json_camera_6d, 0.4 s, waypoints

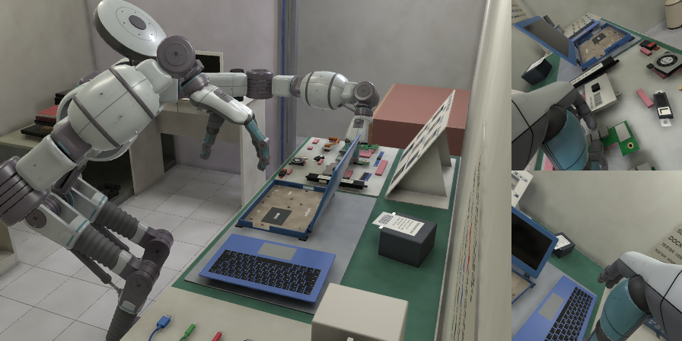R -50 -32 1144, 2 91 41, 94 12 -32, 119, tips 21 -14 152, 30 130 154, 6 130 155. L 353 -31 1844, 2 91 41, 32 -40 86, 9, tips 24 -37 133, 27 -79 135, 8 -54 93. Base. Camera 754, -1 -91 -41
{"right": {"position": [-0.050, -0.032, 1.144], "rotation": [0.339, -0.392, 0.855, 0.941, 0.121, -0.317], "gripper": 0.119, "thumb": [0.021, -0.014, 0.152], "index": [0.030, 0.130, 0.154], "middle": [0.006, 0.130, 0.155]}, "left": {"position": [0.353, -0.031, 1.844], "rotation": [-0.948, -0.116, 0.296, 0.318, -0.396, 0.862], "gripper": 0.009, "thumb": [0.024, -0.037, 0.133], "index": [0.027, -0.079, 0.135], "middle": [0.008, -0.054, 0.093]}, "base": [0.000, 0.000, 0.000]}

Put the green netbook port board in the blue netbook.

{"right": {"position": [-0.050, -0.033, 1.144], "rotation": [0.339, -0.392, 0.855, 0.941, 0.121, -0.317], "gripper": 0.119, "thumb": [0.021, -0.014, 0.152], "index": [0.030, 0.130, 0.154], "middle": [0.006, 0.130, 0.155]}, "left": {"position": [0.353, -0.030, 1.844], "rotation": [-0.948, -0.116, 0.296, 0.317, -0.396, 0.862], "gripper": 0.003, "thumb": [0.024, -0.042, 0.133], "index": [0.027, -0.075, 0.136], "middle": [0.008, -0.054, 0.093]}, "base": [0.000, 0.000, 0.000]}
